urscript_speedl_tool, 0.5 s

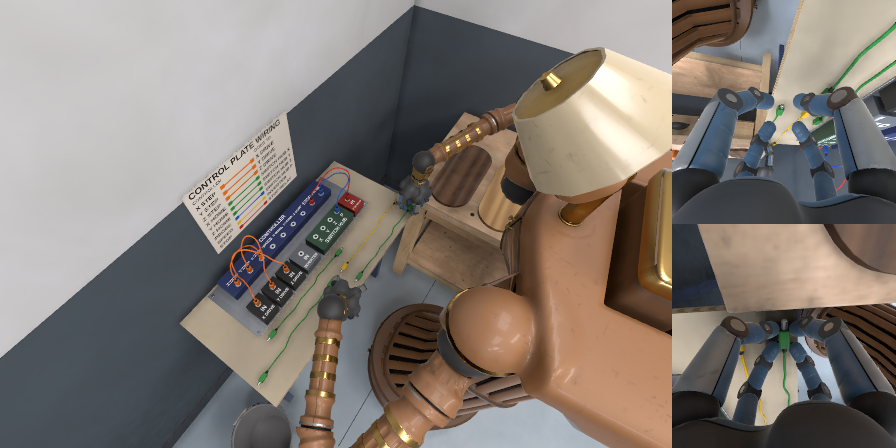R 314 1202 856, 0 100 0, 10 0 -99, 27, tips 0 -23 179, 24 0 180, 0 24 179, -22 0 180. L 28 1142 427, 18 86 47, -88 36 -33, 43, tips 0 31 179, 31 -1 179, 0 -31 179, -31 0 179. Base. Camera 1221, -1 84 54, 100 1 0

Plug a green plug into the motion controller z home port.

speedl(in_tool([0.001, 0.000, 0.000, 0.00, 0.00, 0.00]), a=5) # right
rq_move(255) # right
set_thumb([0.000, 0.060, -0.043]) # right
set_index([-0.086, -0.007, -0.065]) # right
set_middle([-0.003, -0.078, -0.061]) # right
set_ring([0.075, 0.005, -0.059]) # right
speedl(in_tool([0.000, 0.000, 0.000, 0.00, 0.00, 0.00]), a=5) # left
rq_move(199) # left
set_thumb([0.000, 0.000, 0.000]) # left
set_index([0.000, 0.000, 0.000]) # left
set_middle([0.000, 0.000, 0.000]) # left
set_ring([0.000, 0.000, 0.000]) # left
set_base([0.000, 0.000, 0.000])
